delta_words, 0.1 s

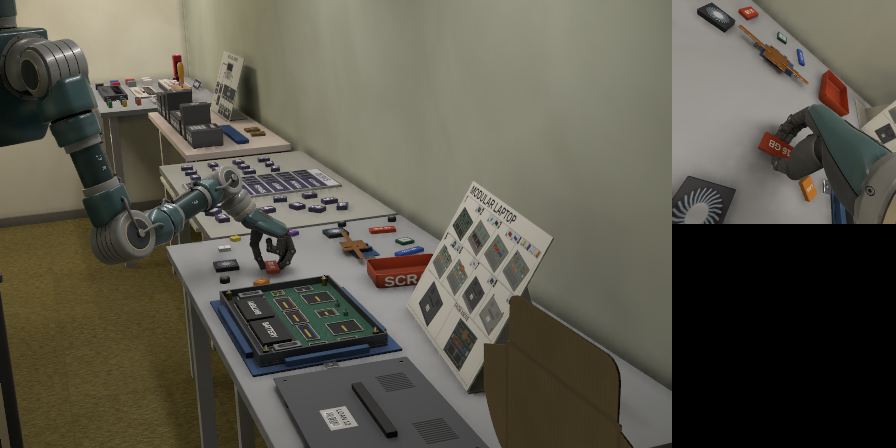R -175 683 2052, -1 100 0, 99 1 16, 25, tips 15 25 124, 25 64 126, 6 66 125, -10 40 59, -21 40 54. Base. Camera 704, -1 28 96, 100 4 0

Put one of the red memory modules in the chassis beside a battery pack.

R right 2 up 36 near 8 tipaway 0 close 14t501508498i499494498m500498498r500501499l500501499 B500500500
